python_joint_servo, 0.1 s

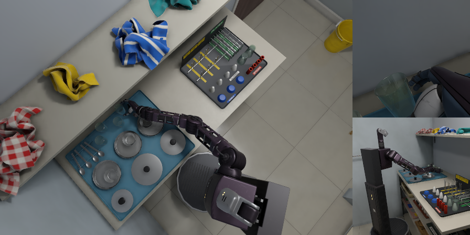R joints 41 29 -33 55 5 -23 112, 716 -285 47, 73 47 -50, 54 -84 0, 63, tips 13 1 104, 20 77 105, 5 77 106, -8 34 55, -18 33 50. Torso joints 714. Base. Camera 306 -77 1290, 6 -20 -98, -95 -31 0
arm.servo_j([0.717, 0.506, -0.577, 0.962, 0.083, -0.409, 1.949])
arm.gripper.move(0.063)
arm.move_thumb(0.013, 0.001, 0.104)
arm.move_index(0.020, 0.077, 0.105)
arm.move_middle(0.005, 0.077, 0.106)
arm.move_ring(-0.008, 0.034, 0.055)
arm.move_little(-0.018, 0.033, 0.050)
torso.move(0.714)
base.move(0.000, 0.000, 0.000)

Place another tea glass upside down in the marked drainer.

arm.servo_j([0.757, 0.449, -0.572, 0.850, 0.049, -0.360, 1.944])
